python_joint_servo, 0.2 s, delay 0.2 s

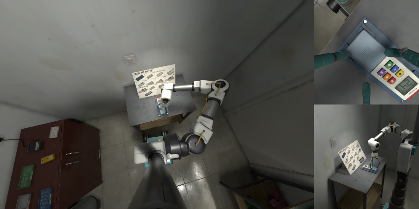R joints 98 44 -117 117 -96 68 -124, 385 -129 49, 0 1 -100, 95 30 0, 73, tips 0 -43 201, 39 21 202, -37 21 199. Torso joints 390. Base. Camera 48 -16 1070, 36 -5 -93, -14 -99 0
arm.servo_j([1.706, 0.773, -2.045, 2.049, -1.683, 1.182, -2.172])
arm.gripper.move(0.073)
arm.move_thumb(0.000, -0.043, 0.201)
arm.move_index(0.039, 0.021, 0.202)
arm.move_middle(-0.037, 0.021, 0.199)
torso.move(0.390)
base.move(0.000, 0.000, 0.000)

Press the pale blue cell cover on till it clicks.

arm.servo_j([1.721, 0.778, -2.037, 2.063, -1.674, 1.198, -2.165])
arm.gripper.move(0.072)
arm.move_thumb(0.000, -0.043, 0.200)
arm.move_index(0.037, 0.021, 0.200)
arm.move_middle(-0.037, 0.021, 0.200)
